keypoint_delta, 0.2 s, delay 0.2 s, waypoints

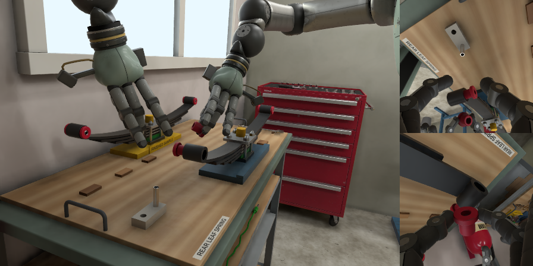R 18 156 632, -41 83 -39, 26 -30 -92, 26, tips 0 -23 145, 23 86 142, 0 20 146, -23 79 145. L -119 133 533, 20 96 19, -55 -5 83, 34, tips 0 27 145, 23 -101 131, 0 -25 147, -23 -103 129. Base. Camera 343, 1 26 97, 100 -5 0

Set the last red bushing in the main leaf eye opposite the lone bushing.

R507491437564524533527536557t500511496i500503498m500484494 L498511452435513445478507477t500501500i500497498m500500500r500500500 B500500500
